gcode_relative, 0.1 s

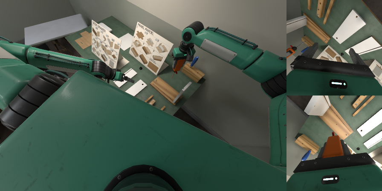R 603 44 291, 0 -1 -100, -61 79 0, 42. L 387 317 205, 44 -38 -81, -5 89 -45, 108. Base. Head 28 65. Camera 109 32 772, 37 20 -91, 48 -88 0

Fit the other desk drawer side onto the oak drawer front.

T1 G91 G1 X0.0 Y0.0 Z0.0 A0.0 B0.0 C0.0 S32.3
T2 G91 G1 X-0.6 Y0.1 Z-17.9 A4.0 B-4.5 C-2.8 S107.9
